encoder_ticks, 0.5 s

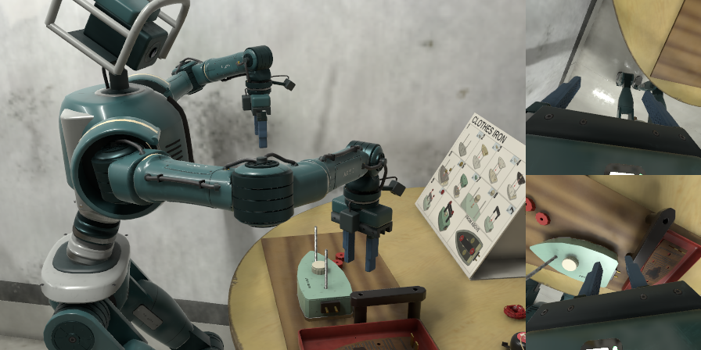R joints 98 47 -102 98 95 -83 14, 478 -223 902, -1 1 -100, 59 -80 -1, 41. L joints 97 73 -77 126 -76 105 -126, 341 297 1009, 0 1 -100, 0 -100 -1, 110. Torso joints 342. Base. Camera 203 -1235 1467, 9 93 -35, 99 -10 -4
3165,2582,884,3167,3132,1103,2207,41,3151,2879,1176,3476,1178,3246,620,110,342,0,0,2048

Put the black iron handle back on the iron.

3166,2592,872,3033,3146,1103,2459,41,3151,2879,1176,3477,1178,3246,620,110,342,0,0,2048
